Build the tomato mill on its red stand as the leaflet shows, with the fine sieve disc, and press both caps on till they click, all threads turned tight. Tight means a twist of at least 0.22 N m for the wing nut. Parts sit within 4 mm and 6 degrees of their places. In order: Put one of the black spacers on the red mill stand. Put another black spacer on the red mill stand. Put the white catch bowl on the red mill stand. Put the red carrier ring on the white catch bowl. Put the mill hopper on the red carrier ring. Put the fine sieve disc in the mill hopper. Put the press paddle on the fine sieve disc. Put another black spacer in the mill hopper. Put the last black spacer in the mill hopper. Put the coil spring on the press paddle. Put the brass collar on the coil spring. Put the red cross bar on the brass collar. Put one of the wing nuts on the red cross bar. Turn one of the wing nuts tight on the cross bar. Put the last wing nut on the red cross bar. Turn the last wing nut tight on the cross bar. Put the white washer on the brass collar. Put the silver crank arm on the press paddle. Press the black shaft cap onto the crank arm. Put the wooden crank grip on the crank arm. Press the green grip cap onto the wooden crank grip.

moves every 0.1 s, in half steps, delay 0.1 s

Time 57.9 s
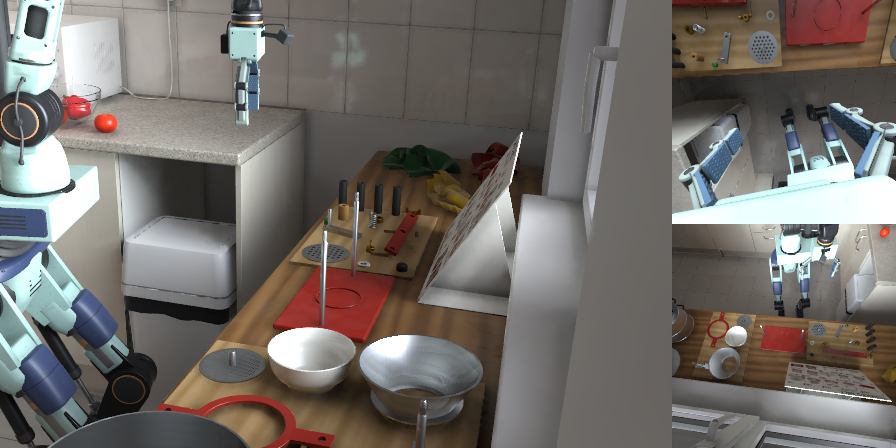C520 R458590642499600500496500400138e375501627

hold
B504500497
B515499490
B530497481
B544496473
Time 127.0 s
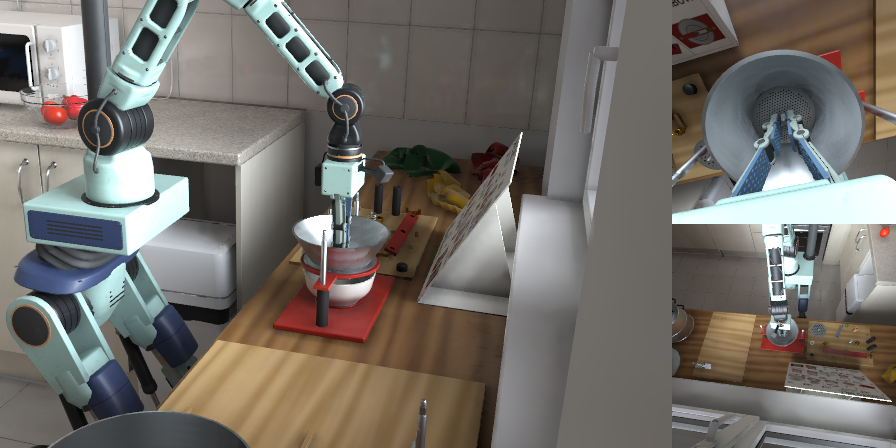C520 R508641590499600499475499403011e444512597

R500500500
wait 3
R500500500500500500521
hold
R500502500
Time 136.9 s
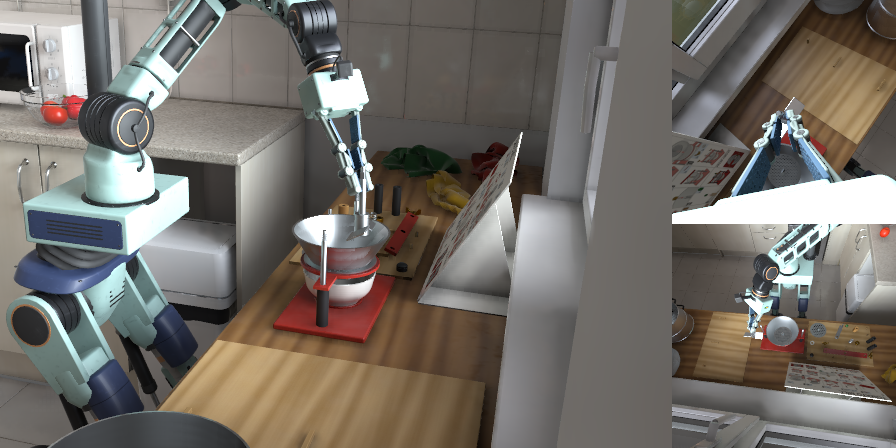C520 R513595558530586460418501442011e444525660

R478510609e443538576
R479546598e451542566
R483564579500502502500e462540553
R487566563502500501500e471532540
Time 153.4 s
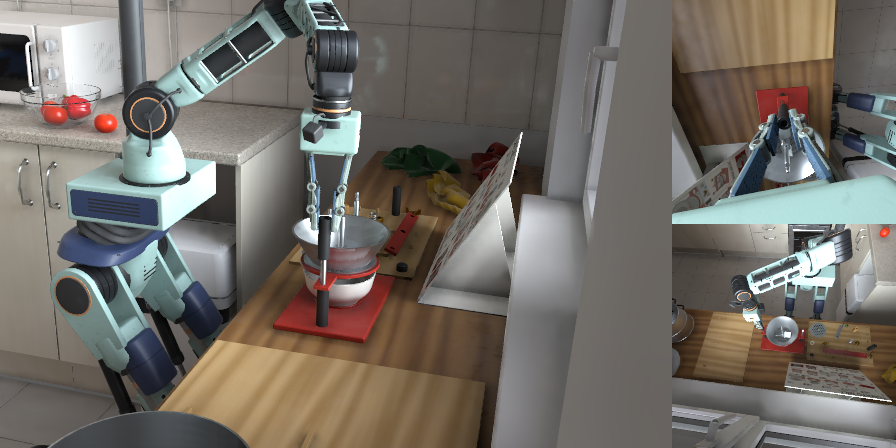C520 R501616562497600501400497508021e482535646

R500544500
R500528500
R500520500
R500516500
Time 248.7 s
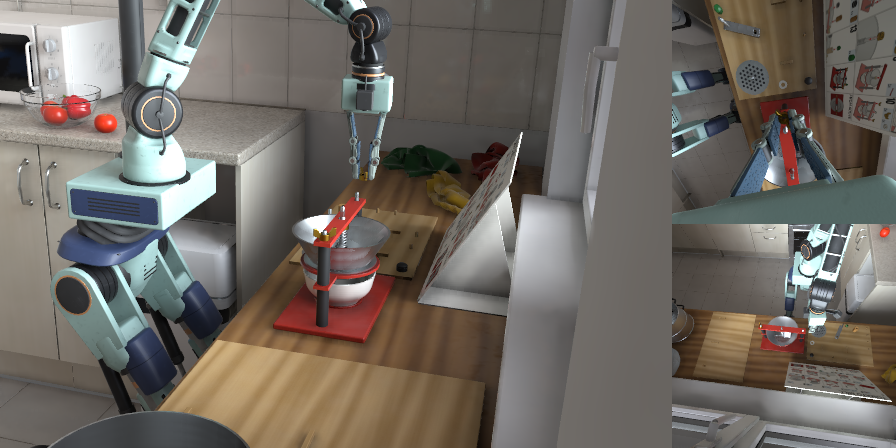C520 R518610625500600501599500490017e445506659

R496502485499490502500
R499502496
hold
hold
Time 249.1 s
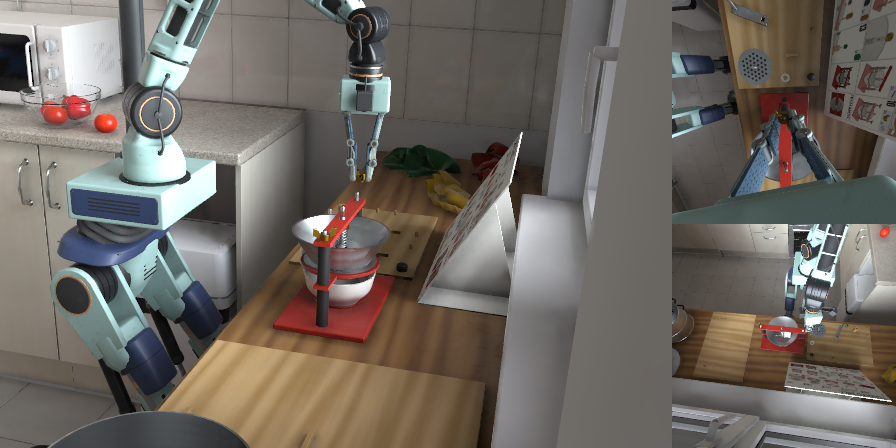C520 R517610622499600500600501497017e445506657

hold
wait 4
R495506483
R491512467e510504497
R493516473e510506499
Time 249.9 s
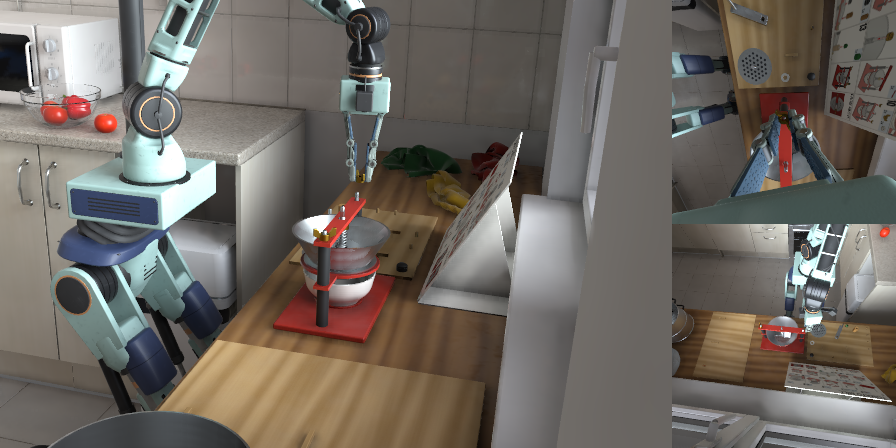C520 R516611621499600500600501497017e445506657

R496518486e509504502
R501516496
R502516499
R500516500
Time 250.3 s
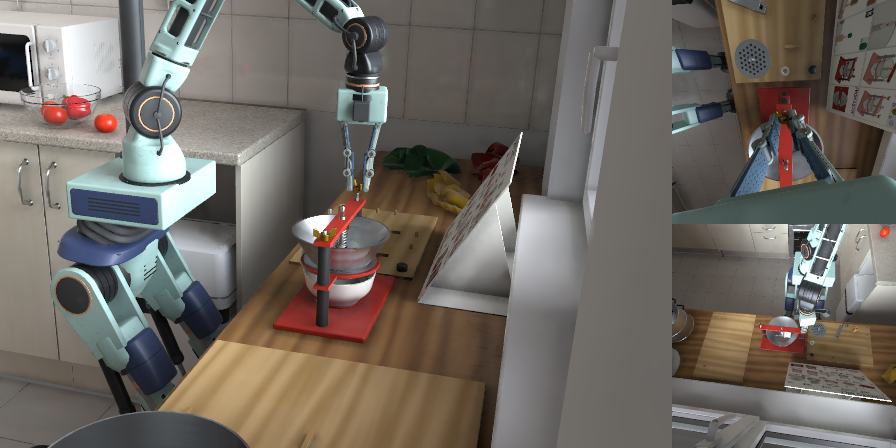C520 R515614617499600501600501497017e448507657

R500516500
R499510498
hold
hold
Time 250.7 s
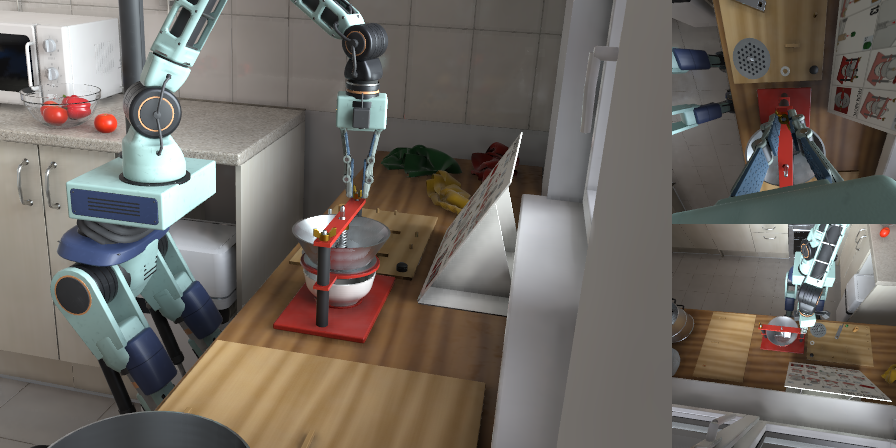C520 R515617617499600500600501497017e449508657

R501502498499506498500
R501502498499516498500
R501502498500540500500
R501502498498570501500
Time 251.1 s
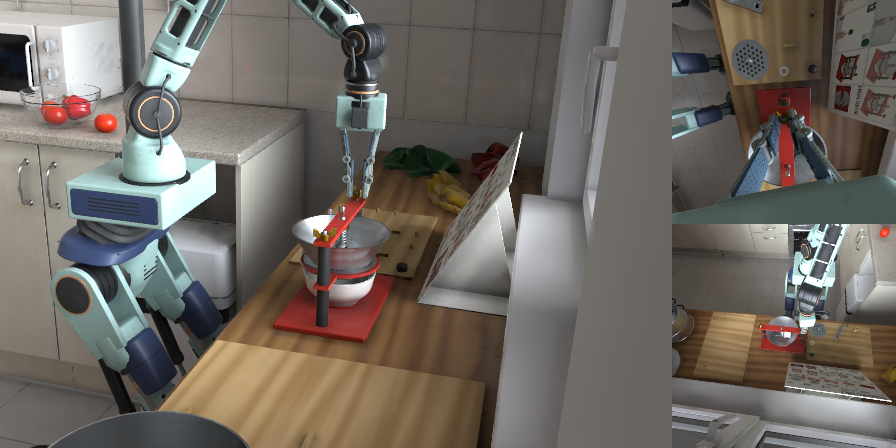C520 R515617617499600501600501492017e449508657

R501502498498588501500
R501500498500592500500
R501502498500592500500
R501502498498594501500
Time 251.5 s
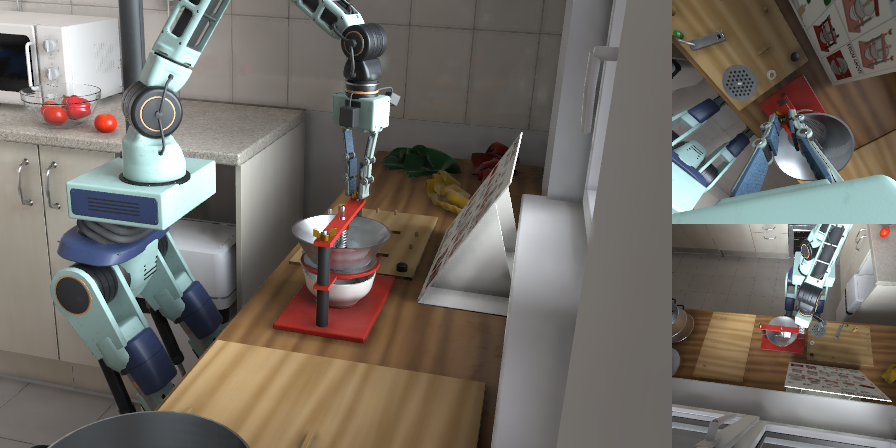C520 R515617617499600501578501437017e450509661

R501502498498594501500
R501500498498594501500
R503502497498592501500
R503502497498594501500
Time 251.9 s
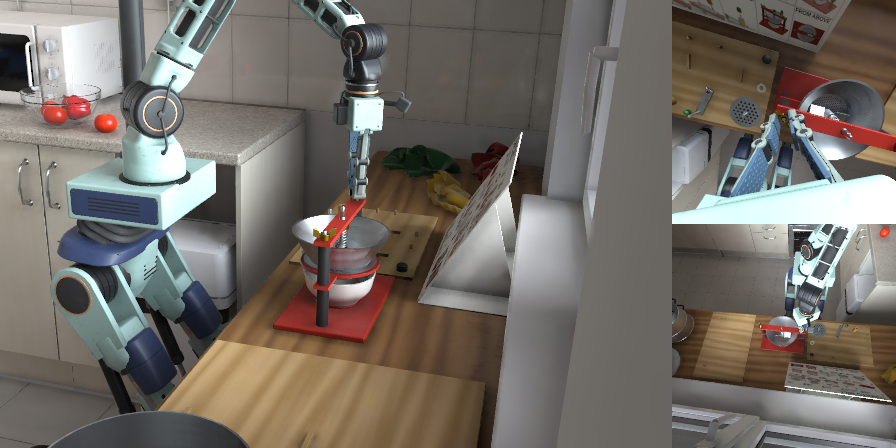C520 R515617617499600501518501402017e453511666

R503502495498596499500
R503502495498594499500
R503502495498594501500
R503502495498592501500
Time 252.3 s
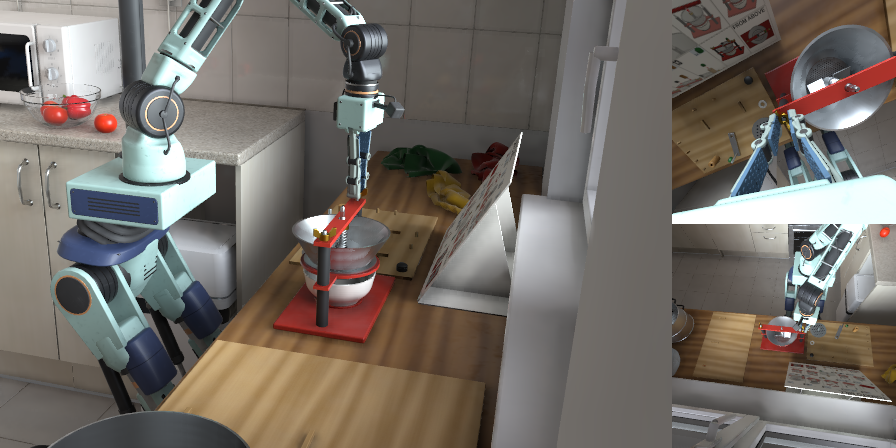C520 R515617617499600501450500414017e456515672

R501500496498594499500
R501502496498594499500
R501502496498596501500
R500502494498594501500
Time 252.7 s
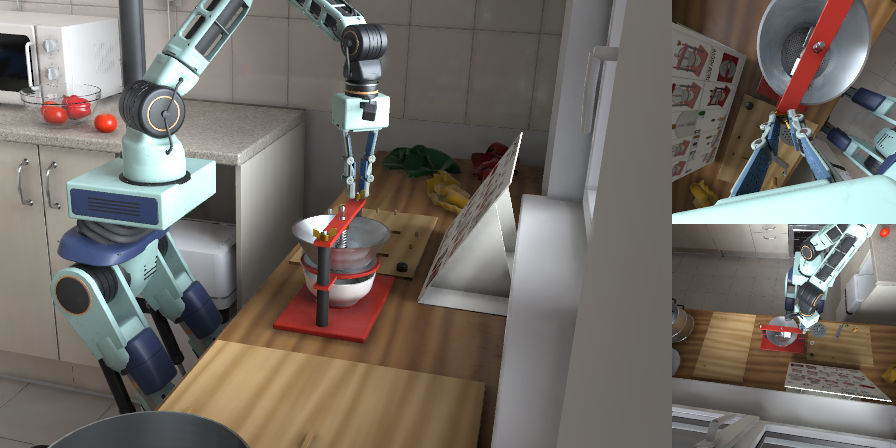C520 R515617617499600501406500467017e459520678

R500502494498592501500
R500500494498592501500
R498502494498594501500
R498502494496594501500
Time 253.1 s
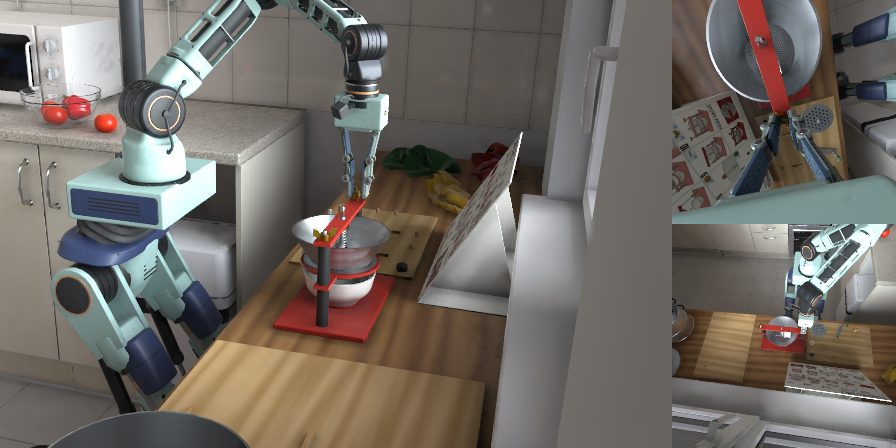C520 R515617617500600501406499535017e463526684

R498502494497594503500
R498502494499594502500
R498502494498596501500
R497502497498596501500
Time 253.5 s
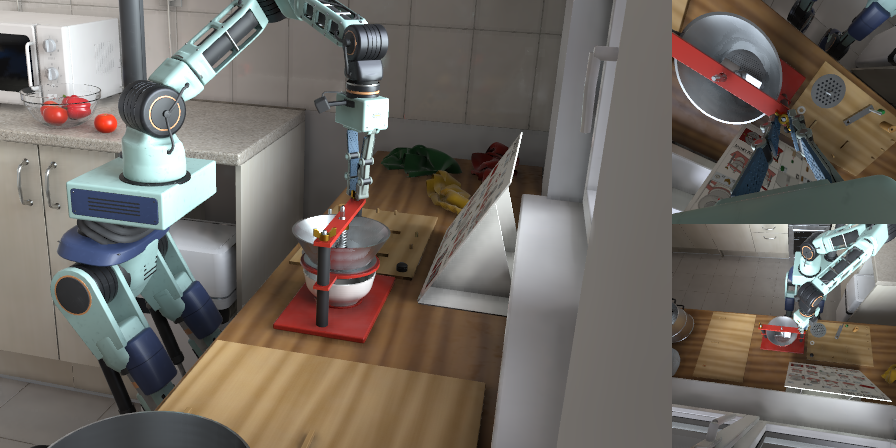C520 R516617617499600501451499587017e468533689

R497502497498594501500
R497502497498594501500
R497502497499594502500
R497502497499594502500
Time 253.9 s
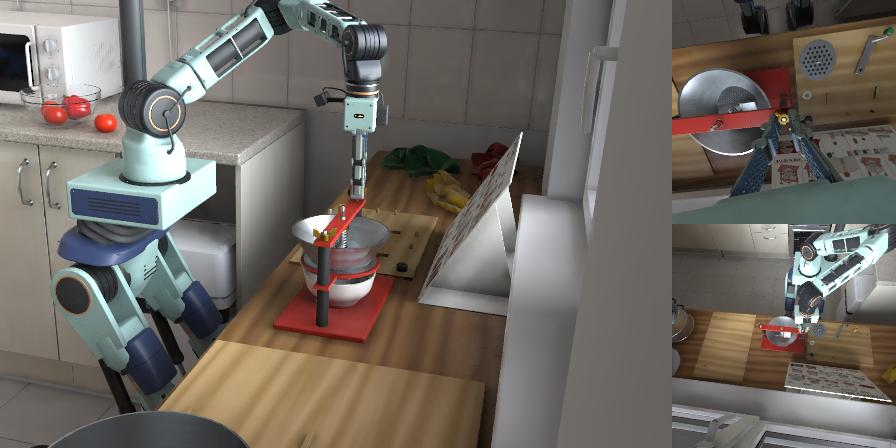C520 R516617617500600501521499598017e471540692

R497502497499586502500
R498502499499576502500
R498502499499550502500
R498502499498522501500
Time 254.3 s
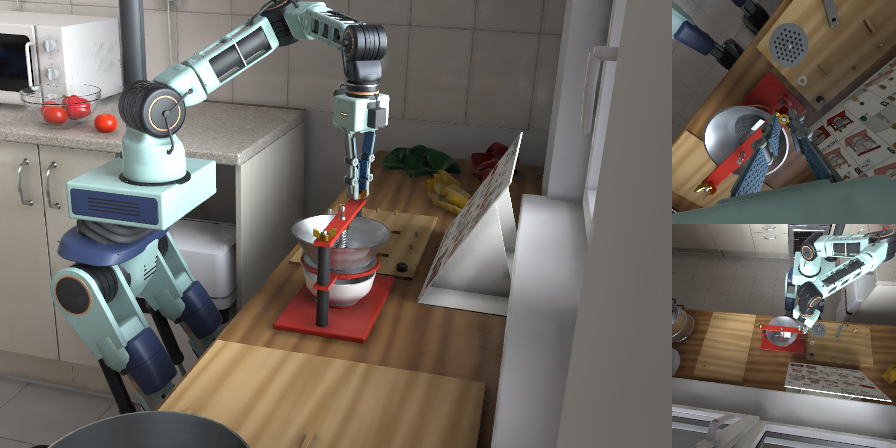C520 R516617617500600501575500566017e474547694

hold
hold
R500500500500500500500
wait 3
R499500498501488502535
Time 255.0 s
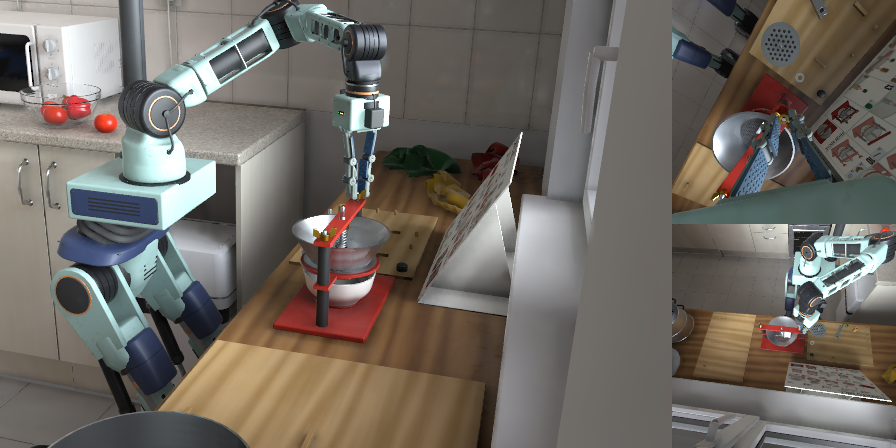C520 R516617617500600500581500559017e475548694

R498502499501472502500
R498502499500440500500
R500500500500410500500e481466492
R501498502500398500500
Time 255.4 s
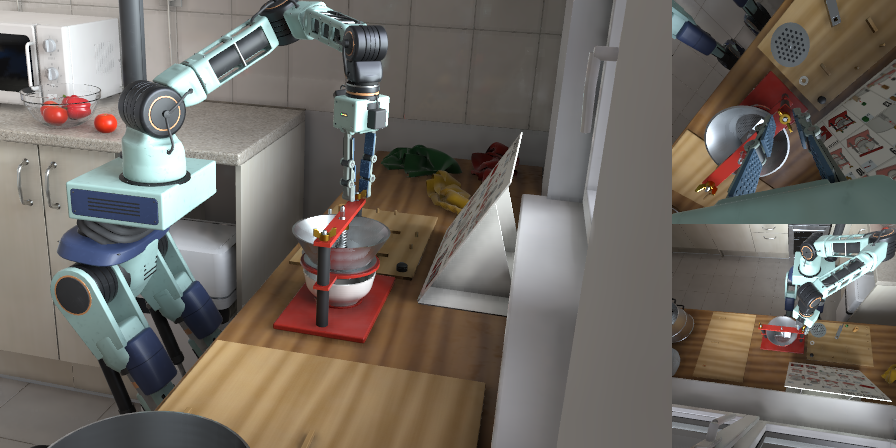C520 R515618617499600500564500577040e474545693

R500500500500396500500
R500500500500398500500e479460483
R500500500502398499500
R500500500502394499500e477458477
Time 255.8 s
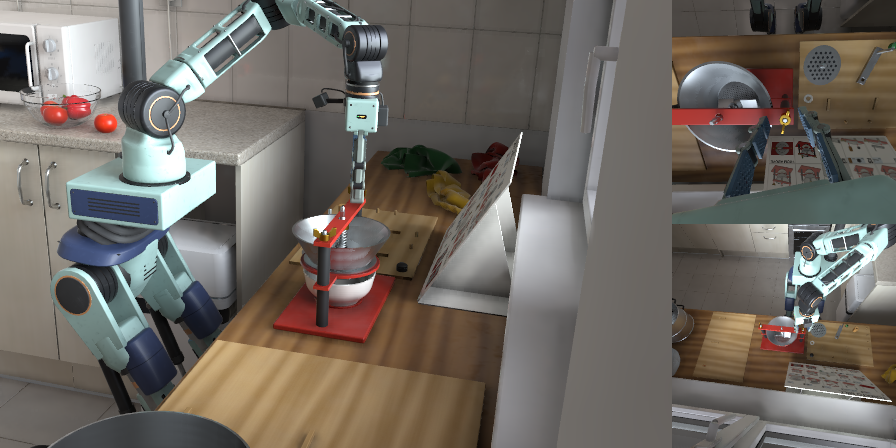C520 R515618617499600500492500600052e469536690

R499500498500396500500
R500500500500396500500
R502498501500394500500
R500498500500396500500e475464469
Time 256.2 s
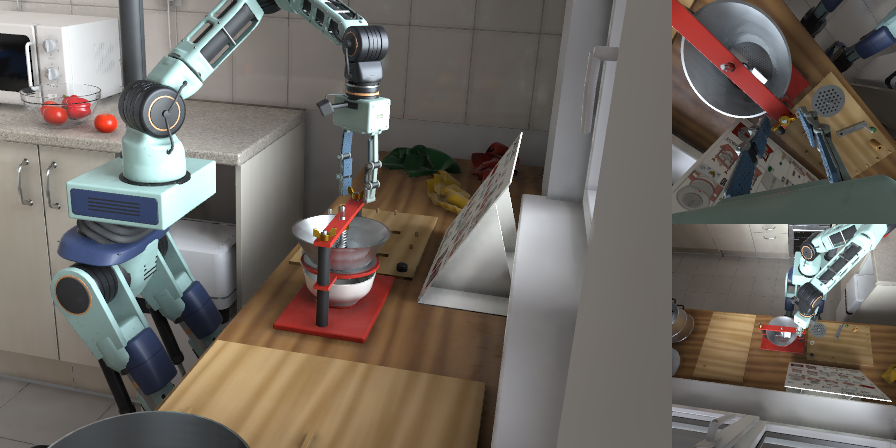C520 R515618617499600500422499563052e464526684

R500500500502398499500
R500500500502396499500
R500498500500400500500e477470467
R500498500500414500500
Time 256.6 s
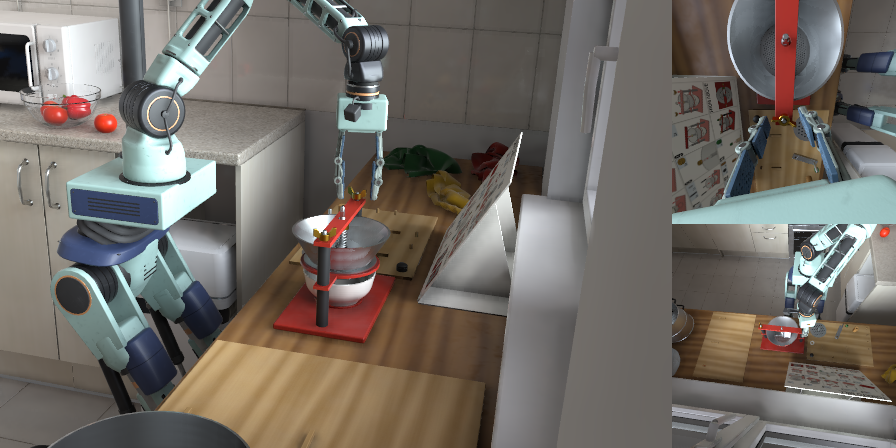C520 R515618617499600501401499488052e458518675

R500500500500432500500
R499500498500462500500
hold
hold
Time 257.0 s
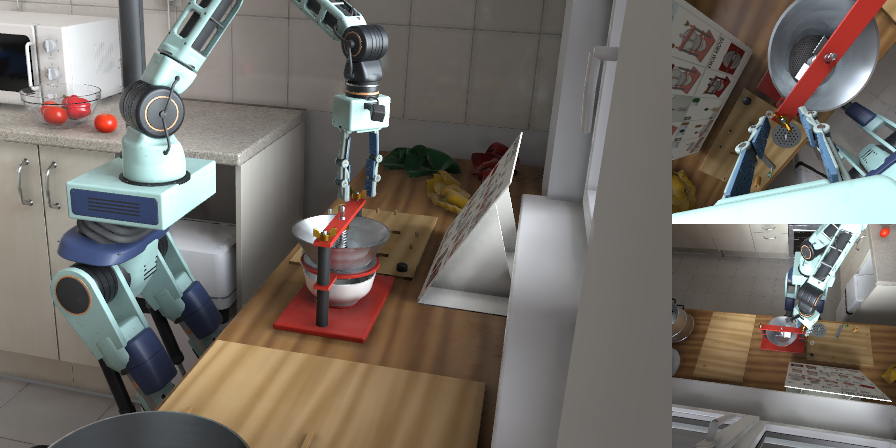C520 R515618617499600500419499441052e455514670

R500500500500512500460
R500500500500528500460e508510514
R501500502500560500460
R501500502500590500464
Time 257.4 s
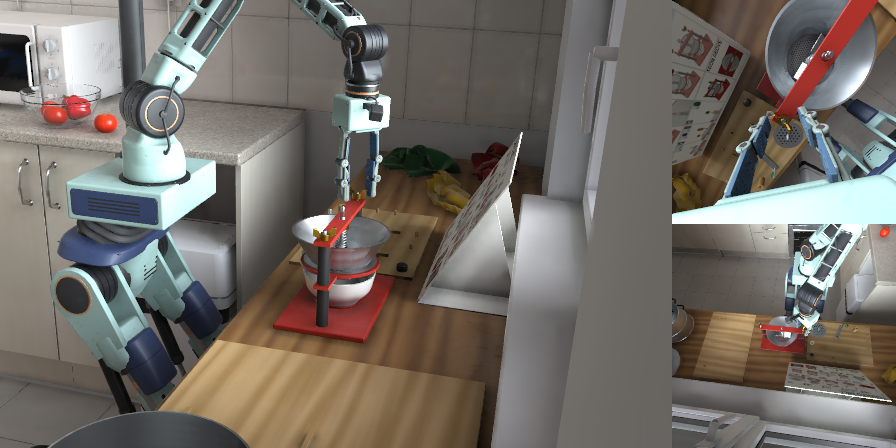C520 R515618617499600500414499449046e456515672

R500500500500604500500e523532540
R498502499500606500500
R499502498498604501500
R499502498498604501500e527542539
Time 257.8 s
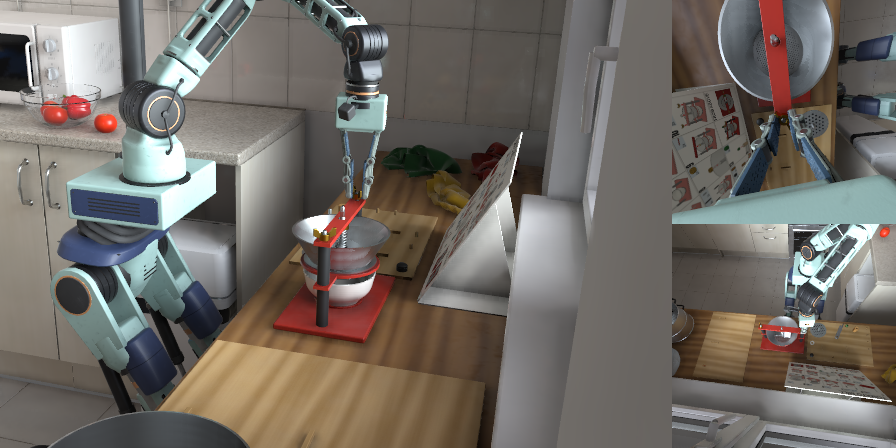C520 R515618617499600501402499521017e460521679

R499502498498604501500
R501502498498604501500
R501502498498602501500e527546530
R501502498498604501500
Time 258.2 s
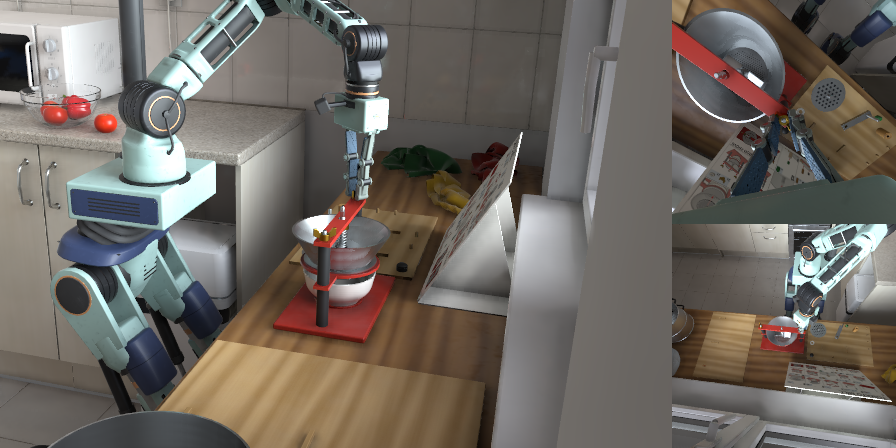C520 R515618617499600501447499585017e466530686

R501502498498606501500
R501502498498604501500e523546523
R501502498498606501500
R501502496498600501500
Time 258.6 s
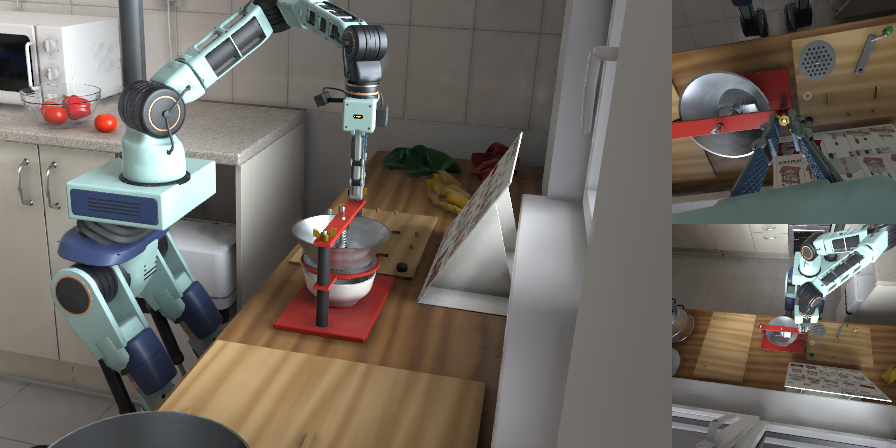C520 R515618617499600501524499597017e471539692

R501502496498588501500e518540514
R501502496496568501500
R501502496498538501500
R501502496498512501500
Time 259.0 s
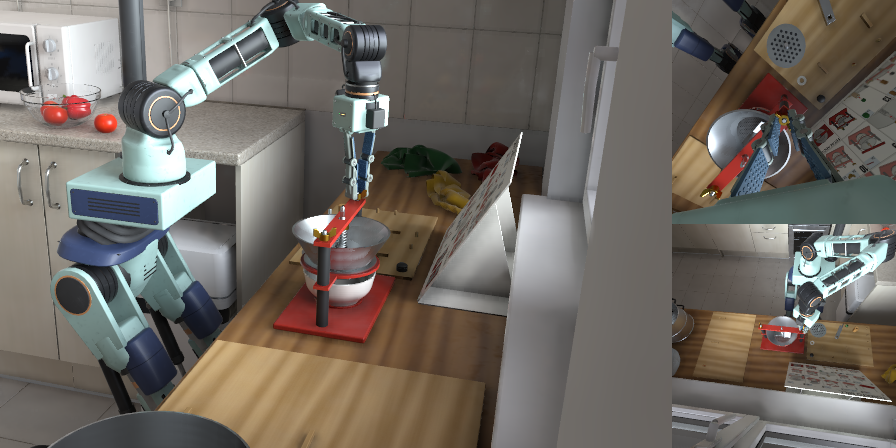C520 R515618617499600501578500563017e475547694

hold
hold
R500500500500500500500
hold
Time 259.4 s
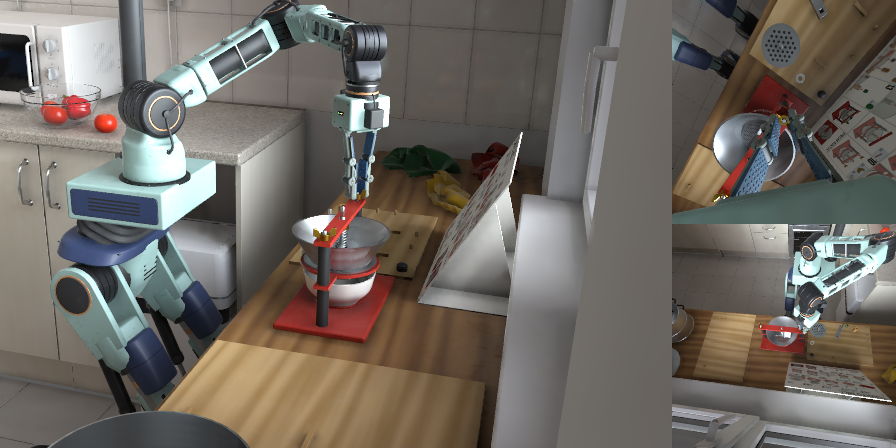C520 R515618617499600501582500558017e475548695

hold
hold
R499500498500488500535
R501502496500470500500
R499502496500436500500
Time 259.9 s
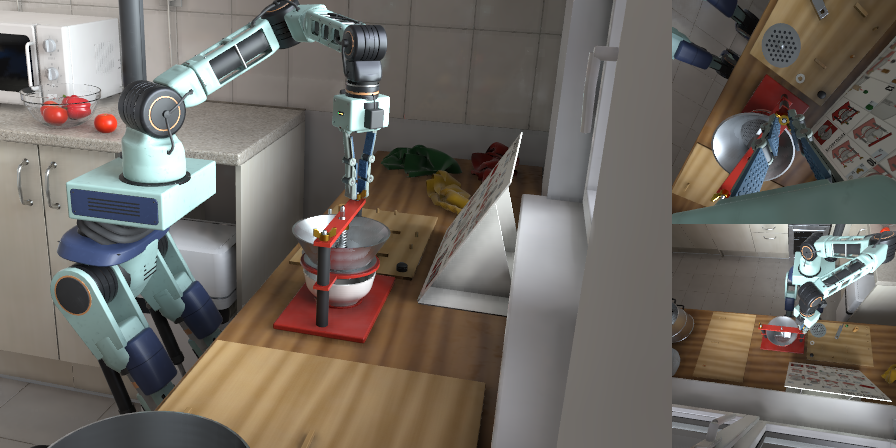C520 R515618617499600501579500561019e474547695

R499500498500406500500e483466490
R500500500500390500500
R500500500500390500500
R500498500500390500500e477454481
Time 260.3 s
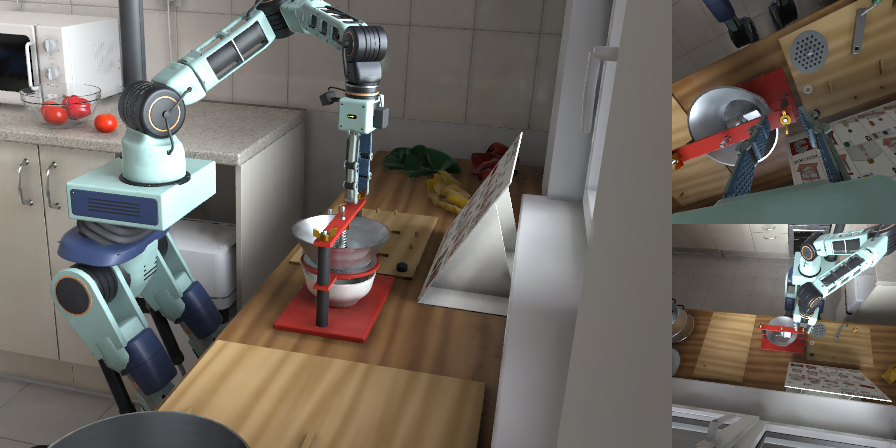C520 R515618617499600500527500596052e471540692

R500498500500388500500
R500500500500388500500
R500500500500390500500e476458471
R500498500502390499500
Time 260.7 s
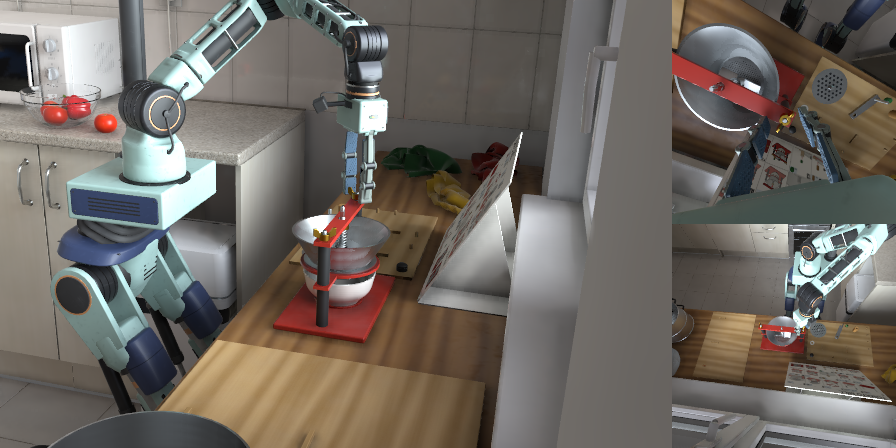C520 R515618617499600500446499584052e466530686

R500500500502388499500
R500500500500388500500e474462463
R500498500500390500500
R501498502500390500500e476468463
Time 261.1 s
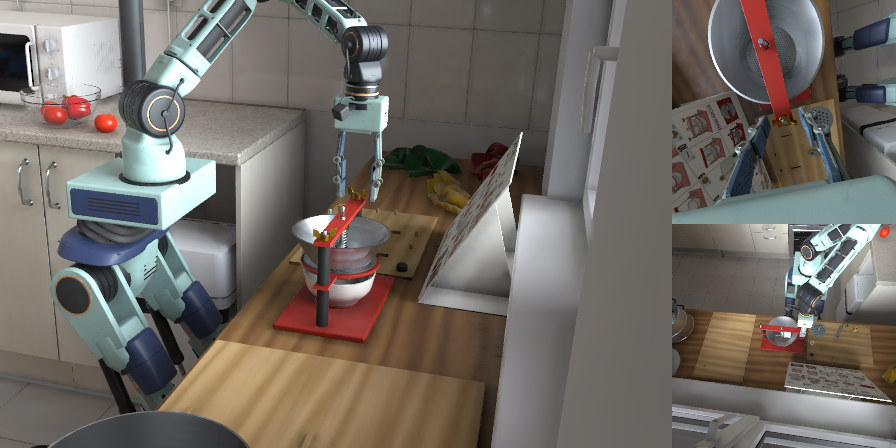C520 R515618617499600500401499515052e460520678

R499498498500390500500
R500500500500388500500
R500500500502390499500e480478462
R500500500502388499500
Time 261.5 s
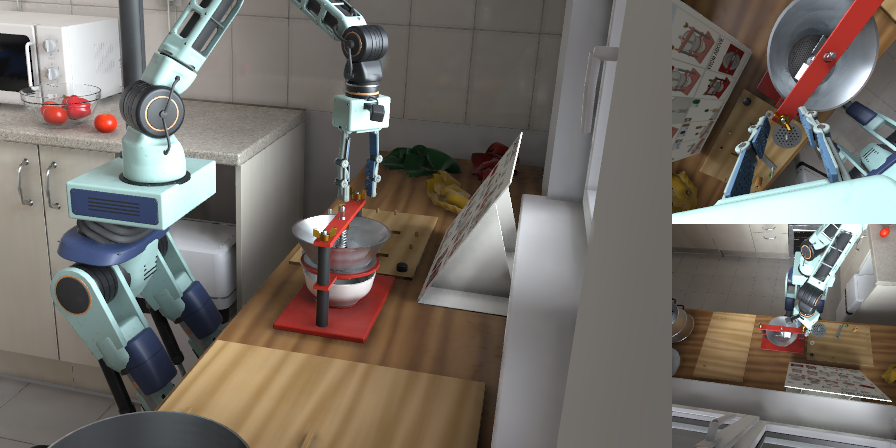C520 R515618617499600500424499435052e455514669

R502500499500390500500
R500498500500390500500
R500500500500390500500e487488472
R500500500500388500500
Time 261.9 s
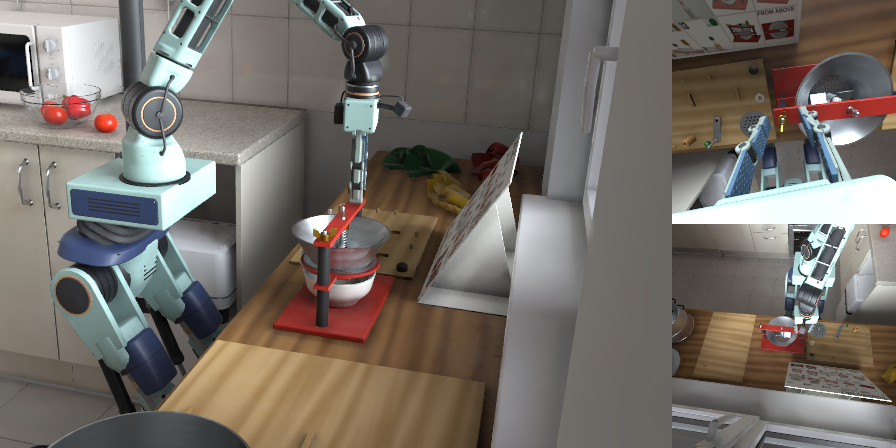C520 R515618617499600500499500400052e451510661

R500500500500388500500
R499500498500390500500
R500500500500390500500e493494479
R501500502500388500500
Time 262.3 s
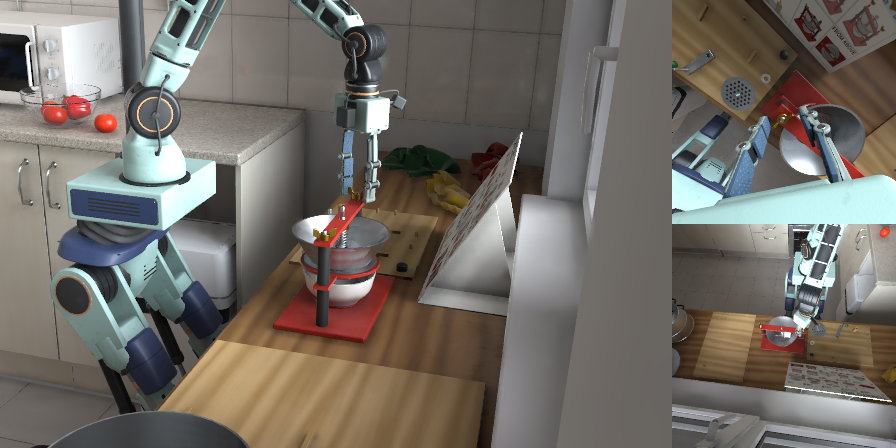C520 R515618617499600500574501433052e448507655

R501500502502388499500
R498500499500388500500
R499500498500394500500e495496487
R500498500500410500500
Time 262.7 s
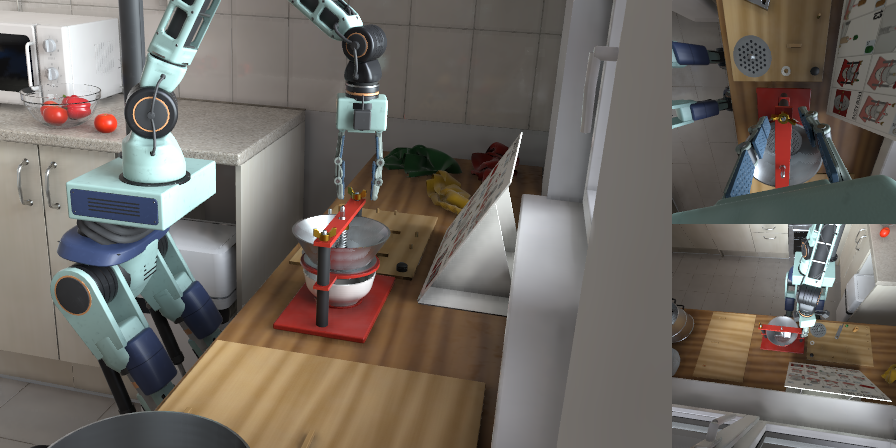C520 R515618617499600500599501513052e446506650

R500500500500432500500
R500500500500462500500
hold
hold
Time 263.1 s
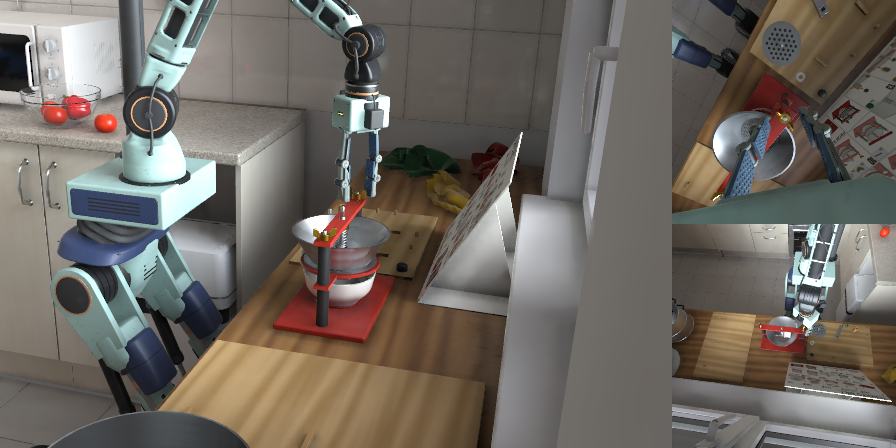C520 R515618617499600500580501560052e446506648

hold
R500500500500512500460
R500500500500530500460
R500500500500562500460
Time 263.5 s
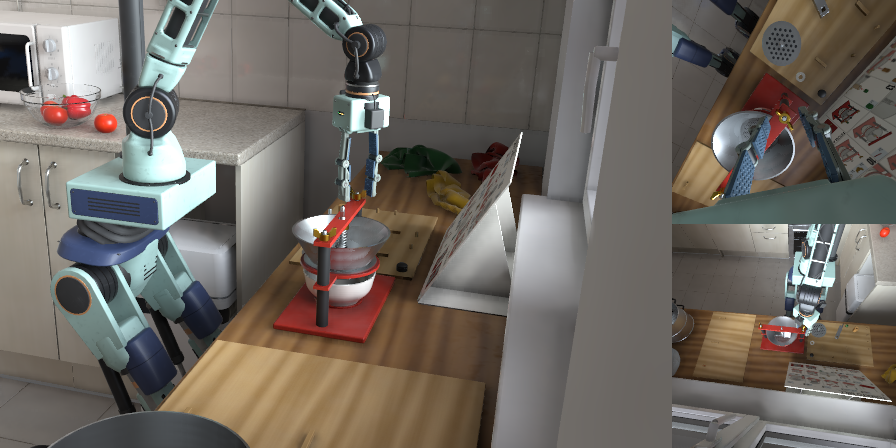C520 R515618617499600500582501558052e446506648

R500500500500594500467
R500500500500610500500e508506523
R500500500500612500500
R500500500500610500500
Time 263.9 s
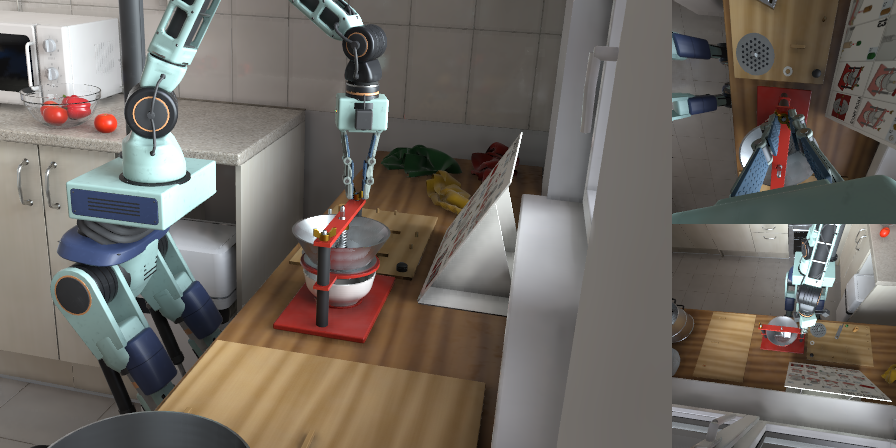C520 R515618617499600500600501498017e447507651

R502500499500610500500
R502500499498612501500e511508528
R502500499498612501500
R504500499498612501500
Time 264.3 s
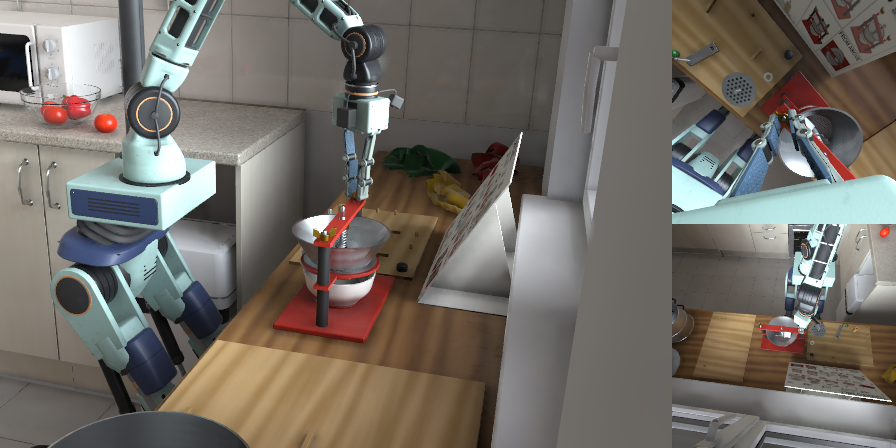C520 R515618617499600501565501424017e448508656

R503500497499610498500e514512531
R503500497498610499500
R503500497498612501500
R505500495498610501500
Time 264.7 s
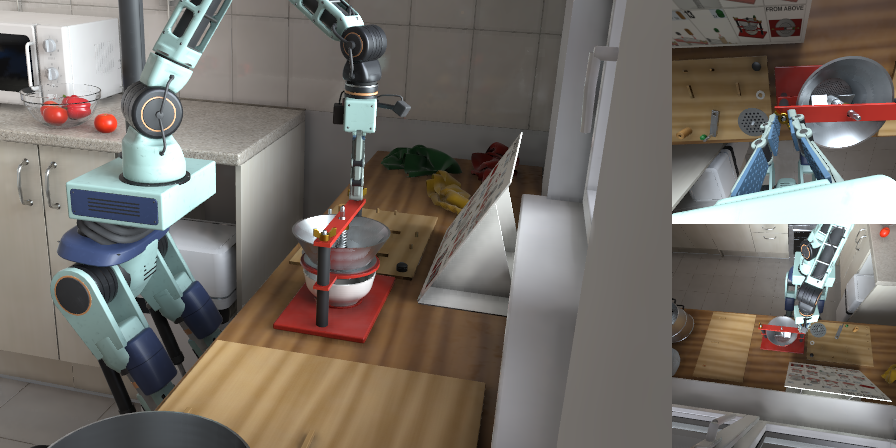C520 R515618617499600501486501401017e451510663

R503500495498612499500e521522540
R503500495498612499500
R502500493498610501500
R502500493498610501500e526532545
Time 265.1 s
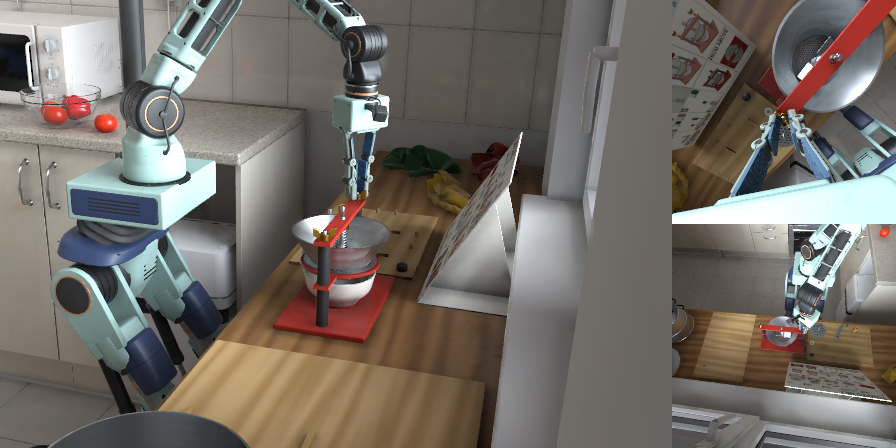C520 R515618618499600501416500446017e455514671

R502500493496610501500
R500500494496612501500
R500500494496614501500e528542542
R498500492496610501500
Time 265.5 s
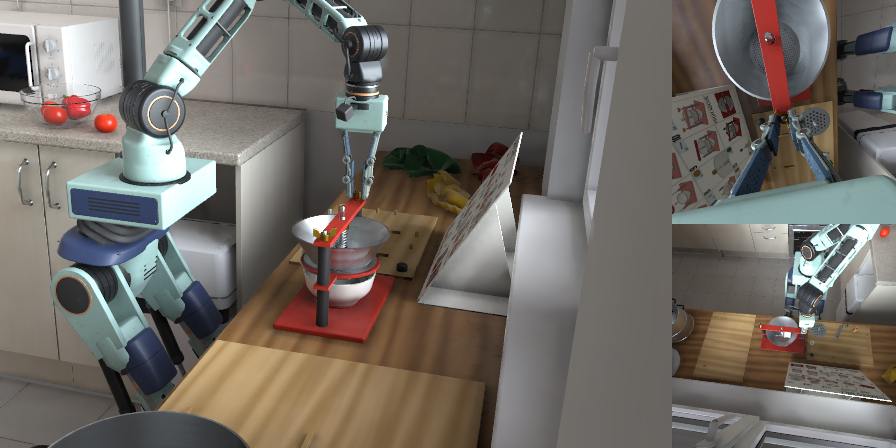C520 R515618618499600501404499527017e461521679

R498500492496610501500e529548538
R497500495498612501500e530552536
R497500495499614502500
R497500495499614502500
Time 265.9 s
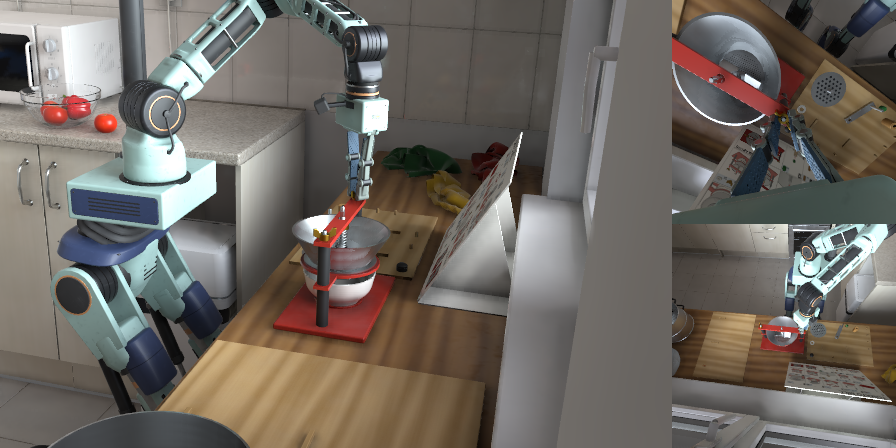C520 R516618617500600501456499590017e466531687

R495500495497612503500
R495500497497610503500e525552524
R495500497499608502500
R495500497499594502500
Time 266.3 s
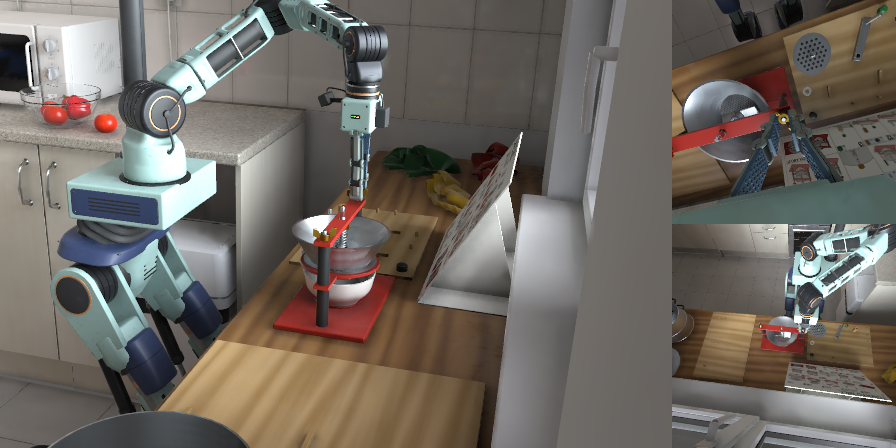C520 R516618617500600501538500592017e472541692

R496500499499568502500e515534509
R496500499499538502500
R496500499499512502500
R496500499500502500500
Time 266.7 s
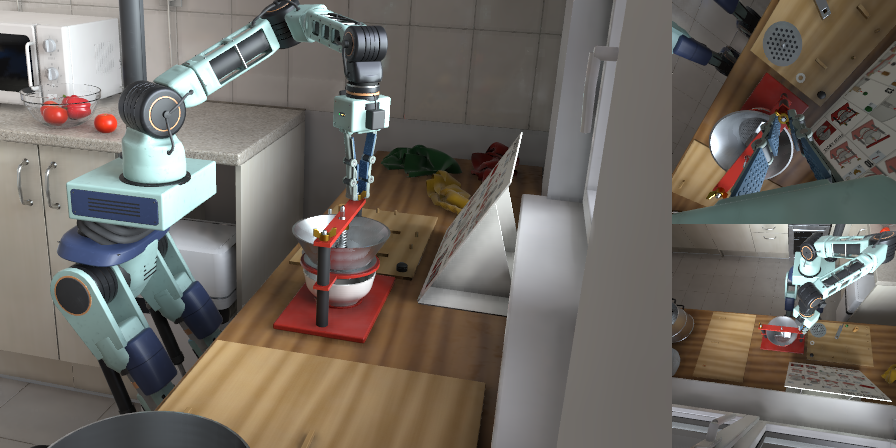C520 R516618617499600500580500560017e475548694

hold
hold
R498500499501488502535
R498500499501470502500
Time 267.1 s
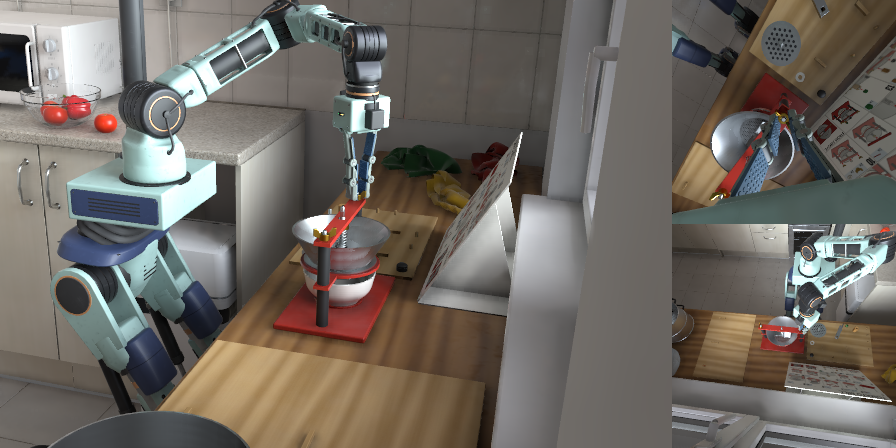C520 R516618617500600500580500559017e475548695

R498500499501436502500
R498502501500406500500e483464490
R501502502502390499500
R500500500502388499500
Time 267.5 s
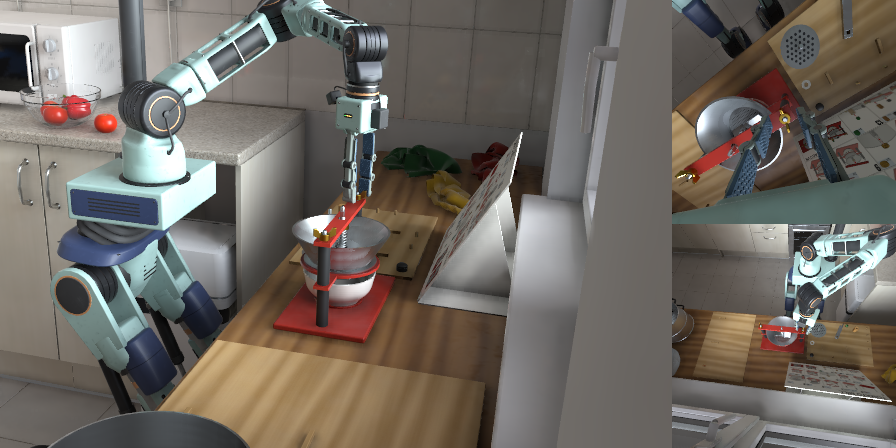C520 R515618617499600500546500589052e472542693

R499500498500390500500e477456481
R498500501500388500500
R501500502500390500500
R499498498500390500500e476460471
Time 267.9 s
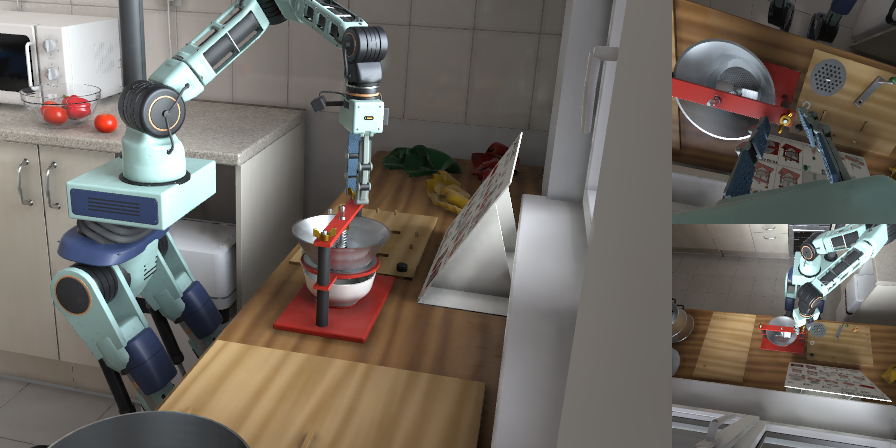C520 R515618617499600500463499593052e467532688

R500498500500390500500
R501500502500390500500
R500500500502390499500e476460463
R499500498502390499500
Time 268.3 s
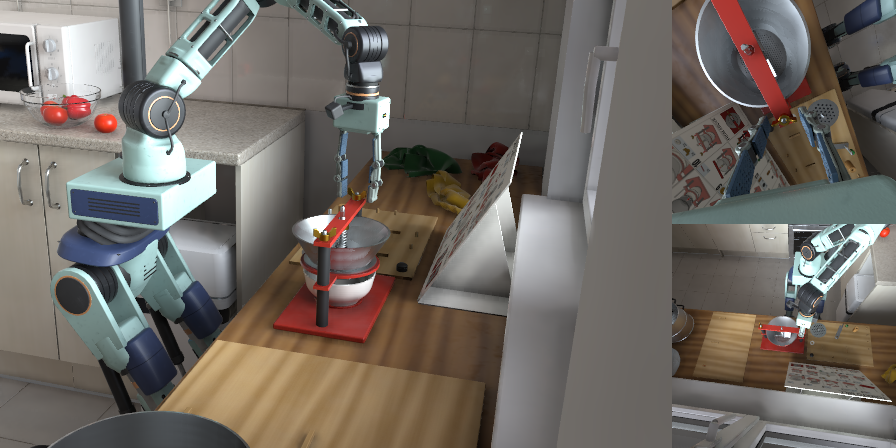C520 R515618617499600500406499534052e461523681

R500500500500390500500
R500498500500390500500e476472463
R500498500500388500500
R502500499500390500500
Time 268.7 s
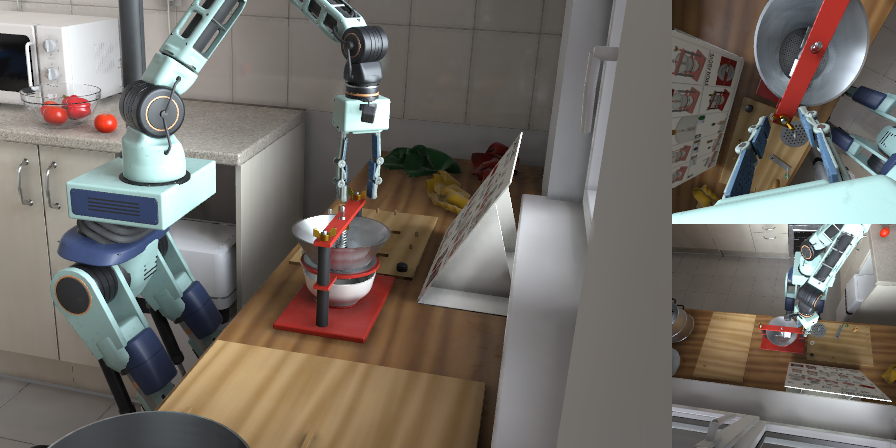C520 R515618617499600500412499452052e456515672

R500500500502390499500e482480463
R500498500500390500500
R500498500500388500500
R500500500500390500500
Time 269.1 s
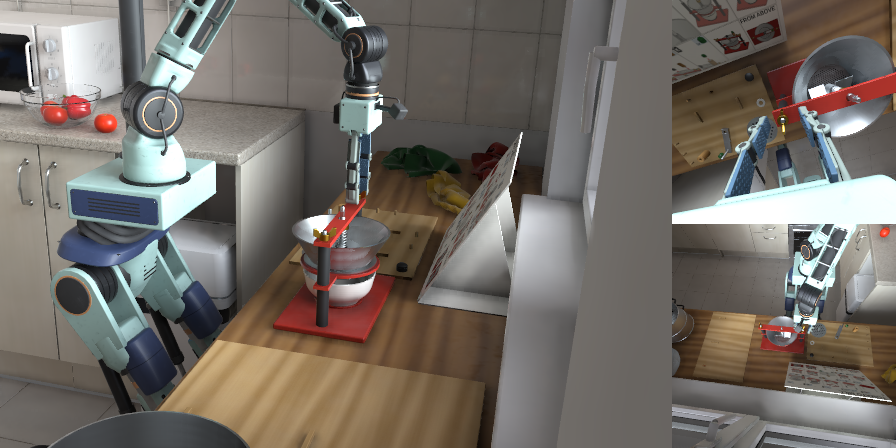C520 R515618617499600500479500402052e452511663

R500500500500390500500e489490474
R500500500500390500500
R500500500500390500500
R499500498500390500500
